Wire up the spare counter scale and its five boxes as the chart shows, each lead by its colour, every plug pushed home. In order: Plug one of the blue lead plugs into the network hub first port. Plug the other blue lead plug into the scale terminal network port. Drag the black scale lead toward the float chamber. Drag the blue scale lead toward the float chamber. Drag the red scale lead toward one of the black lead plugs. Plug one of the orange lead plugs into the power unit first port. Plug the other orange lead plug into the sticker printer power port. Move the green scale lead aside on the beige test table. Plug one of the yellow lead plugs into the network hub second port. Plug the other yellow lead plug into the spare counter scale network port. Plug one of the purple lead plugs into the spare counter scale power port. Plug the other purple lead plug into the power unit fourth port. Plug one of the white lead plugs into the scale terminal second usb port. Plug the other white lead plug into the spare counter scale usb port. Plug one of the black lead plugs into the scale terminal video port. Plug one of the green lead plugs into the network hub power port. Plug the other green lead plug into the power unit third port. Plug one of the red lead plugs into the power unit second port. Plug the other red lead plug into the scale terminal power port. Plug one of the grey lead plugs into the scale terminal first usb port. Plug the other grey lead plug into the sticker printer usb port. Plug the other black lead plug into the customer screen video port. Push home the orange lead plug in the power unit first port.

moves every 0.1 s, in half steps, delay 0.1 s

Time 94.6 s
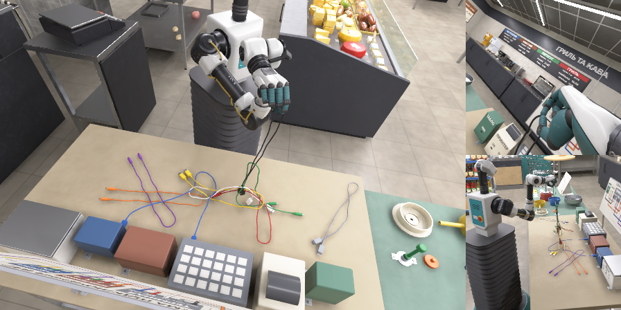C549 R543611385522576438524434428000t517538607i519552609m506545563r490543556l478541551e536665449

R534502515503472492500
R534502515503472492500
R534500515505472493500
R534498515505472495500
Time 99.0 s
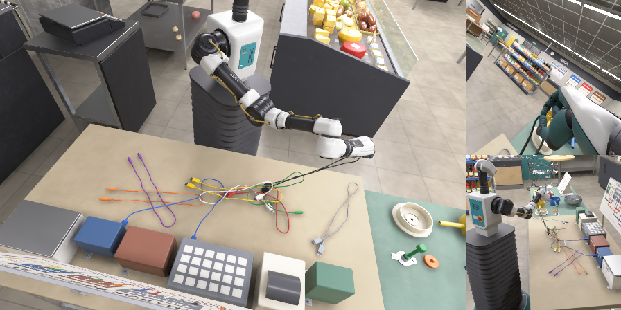C549 R639675410555582517579442522000t518538607i519552609m506545563r490543556l478541551e541662453

R511518506
R503504505
hold
hold
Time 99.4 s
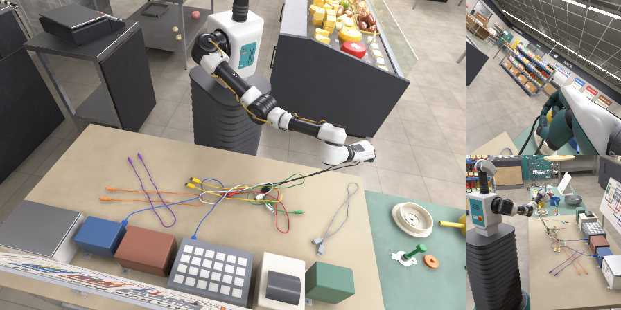C549 R641680411555582518578442526000t518538607i519552609m506545563r490543556l478541551e542658450

hold
hold
R494496499 B500501501
R485496492500502500500 B500503504
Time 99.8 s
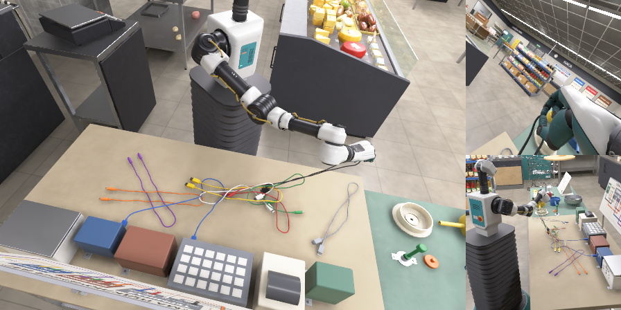C549 R641679411555582518577442526000t518538607i519552609m506545563r490543556l478541551e542658451

R476498482 B500506507
R471498476500504502500 B500509510
R464496469500506502500 B500511513
R457498464500506500500 B500512515
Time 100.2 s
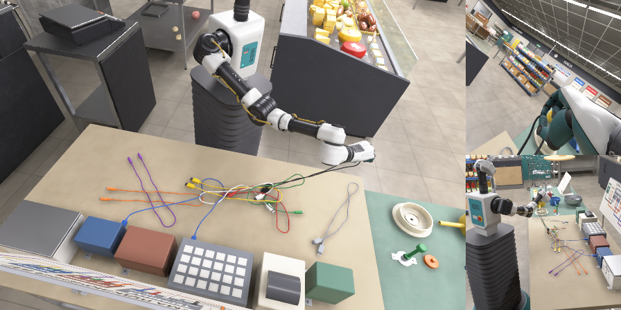C549 R641679411554582518578443526000t518538607i519552609m506545563r490543556l478541551e543661452

R448498456500506500500 B500514517
R442496451500508500500 B500515518
R442496451500508500500 B499516519
R443496449500508500500 B499516519
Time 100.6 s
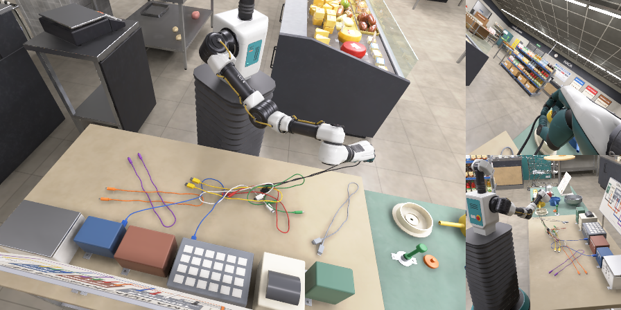C549 R640680410555582518578443525000t518538607i519552609m506545563r490543556l478541551e544664452

R442496451500508500500 B500516519
R444496454500506500500 B500515519
R448498454500506500500 B500514518
R453496459500506500500 B500513516
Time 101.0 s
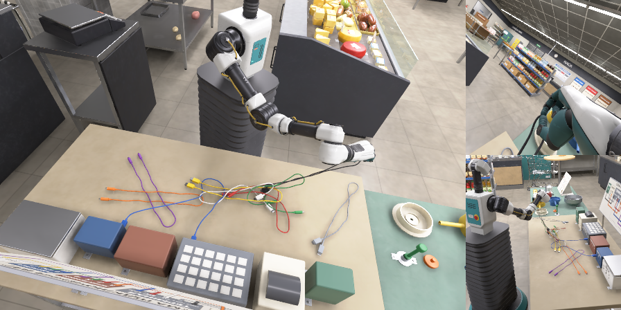C549 R641680411554582518578443526000t518538607i519552609m506545563r490543556l478541551e546669453

R458496466500506500500 B500512513
R467498473500504500500 B500509511
R476496481 B500507509
R484496488500502500500 B500504506
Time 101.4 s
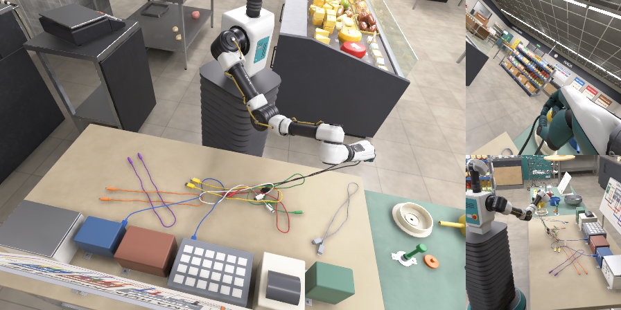C549 R641680411555582518578442526000t518538607i519552609m506545563r490543556l478541551e547670453

hold
R498498502
hold
hold
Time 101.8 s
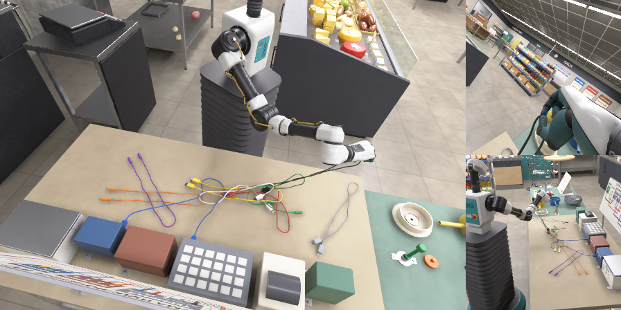C549 R641680411555582518578442526000t518538607i519552609m506545563r490543556l478541551e547670453

hold
R499496504
hold
hold
R500498502500504500500
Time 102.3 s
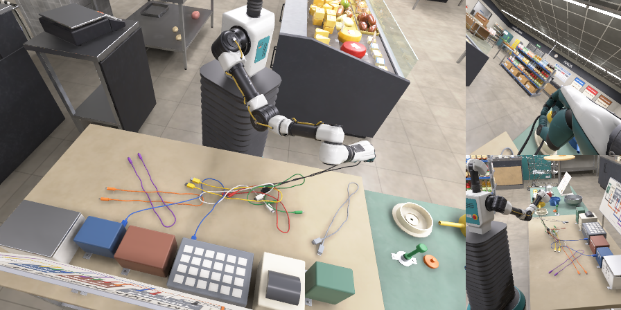C549 R641680411555582518578442526000t518538607i519552609m506545563r490543556l478541551e547670453

R501498504500510502500
R503504505499516504500
R503512505497522504500
R508520503497526504500
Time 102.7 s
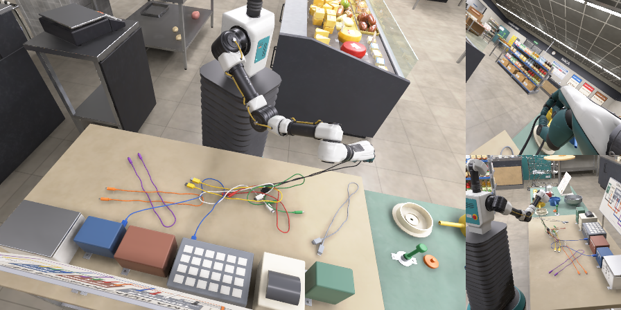C549 R641680410554583515580444521000t518538607i519552609m506545563r490543556l478541551e546673455

R510528503499526506500
R512534504499526506500
R512542504499528504500
R514546504497528504500
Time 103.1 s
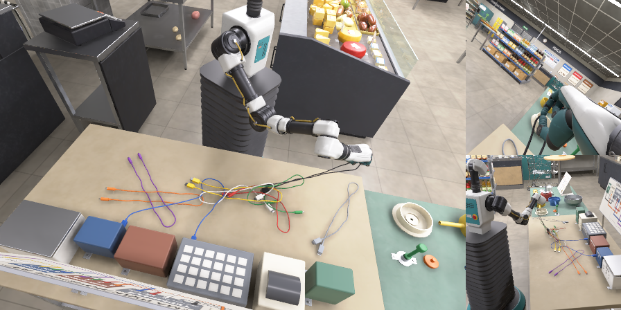C549 R643687410553585504584447506000t518538607i519552609m506545563r490543556l478541551e547679462

R516550504499528506500
R518552504499526506500
R518554503499526504500
R516556502499528504500
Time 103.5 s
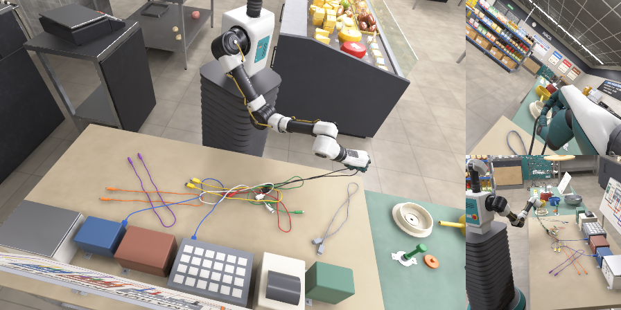C549 R646699410550586493586450487000t517538607i519552609m506545563r490543556l478541551e550684473

R514554504499528506500
R514552504501528506500
R514548504501528504500
R512544504499528504500
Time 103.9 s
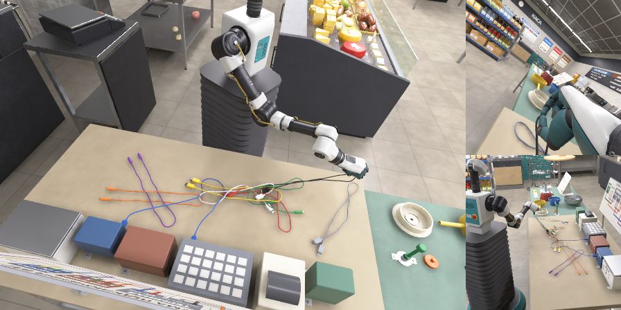C549 R649709409545588486584453472000t517538607i519552609m506545563r490543556l478541551e552685479

R508536503499526504500
R504528503501524504500
R502518502501518504500
R501508504500512502500
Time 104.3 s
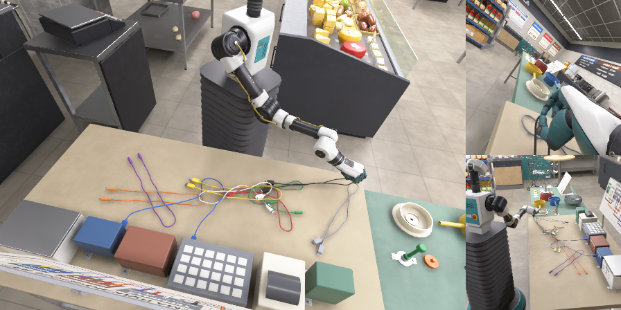C549 R650719409539590479578456455000t517538607i519552609m506545563r490543556l478541551e555685484

hold
R500498502
hold
hold
